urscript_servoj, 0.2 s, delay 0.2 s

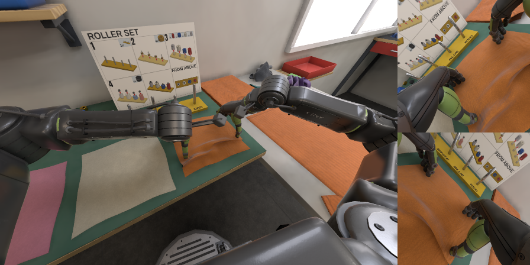R joints 74 72 -65 125 -108 68 -149, 440 -246 14, 1 0 -100, 92 39 1, 82, tips 15 -7 123, 21 91 125, 4 91 125, -12 91 121, -28 92 108. L joints 95 9 -89 113 58 -95 97, 411 -65 14, 2 0 -100, -100 9 -2, 81, tips 15 5 123, 21 -91 126, 4 -92 125, -13 -91 121, -28 -93 108. Torso joints 268. Base. Head -17 46. Camera 98 -25 390, 67 -21 -72, -30 -96 0
servoj([1.2901, 1.2520, -1.1355, 2.1776, -1.8768, 1.1856, -2.5981]) # right
rq_move(36) # right
set_thumb([0.015, -0.007, 0.123]) # right
set_index([0.021, 0.091, 0.125]) # right
set_middle([0.004, 0.091, 0.125]) # right
set_ring([-0.012, 0.091, 0.121]) # right
set_little([-0.028, 0.092, 0.108]) # right
servoj([1.6623, 0.1590, -1.5521, 1.9738, 1.0055, -1.6604, 1.6991]) # left
rq_move(39) # left
set_thumb([0.015, 0.005, 0.123]) # left
set_index([0.021, -0.091, 0.126]) # left
set_middle([0.004, -0.092, 0.125]) # left
set_ring([-0.013, -0.091, 0.121]) # left
set_little([-0.028, -0.093, 0.108]) # left
set_torso([0.268])
set_base([0.000, 0.000, 0.0000])
set_head([-0.2999, 0.8003])

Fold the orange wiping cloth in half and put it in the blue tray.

servoj([1.2847, 1.2509, -1.1398, 2.1755, -1.8799, 1.1824, -2.5981]) # right
rq_move(138) # right
set_thumb([0.016, 0.025, 0.124]) # right
set_index([0.021, 0.078, 0.125]) # right
set_middle([0.004, 0.084, 0.125]) # right
set_ring([-0.012, 0.085, 0.121]) # right
set_little([-0.028, 0.088, 0.109]) # right
servoj([1.6580, 0.1579, -1.5594, 1.9776, 0.9985, -1.6586, 1.7036]) # left
rq_move(148) # left
set_thumb([0.016, -0.030, 0.122]) # left
set_index([0.021, -0.076, 0.125]) # left
set_middle([0.004, -0.084, 0.125]) # left
set_ring([-0.013, -0.086, 0.121]) # left
set_little([-0.028, -0.089, 0.109]) # left
